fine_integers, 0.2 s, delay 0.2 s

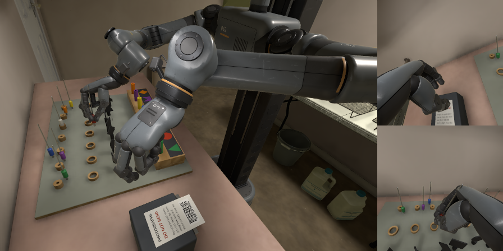R 643 57 949, 25 40 -88, 89 -46 4, 0, tips 17 40 122, 24 51 124, 6 59 125, -13 42 57. L 568 352 1023, 0 0 -100, -92 -40 0, 35, tips 17 -21 124, 26 -73 125, 6 -72 125, -13 -40 66. Base. Camera 621 606 1315, -40 -69 -60, -90 43 10
64302,5704,94906,-24320,-14928,-6412,0,1692,3981,12226,2385,5098,12377,560,5850,12467,-1350,4221,5657,56812,35249,102293,-26283,17153,-2,3503,1657,-2090,12362,2584,-7251,12506,560,-7234,12456,-1312,-4029,6634,0,0,0

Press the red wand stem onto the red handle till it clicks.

55410,9409,97342,-24670,-16090,-5243,0,2144,7381,10330,2294,3401,11499,560,3733,11182,-1328,4154,5693,56787,35247,102296,-26277,17148,-8,3519,1653,-2042,12362,2566,-7258,12504,560,-7221,12451,-1325,-3980,6629,0,0,4
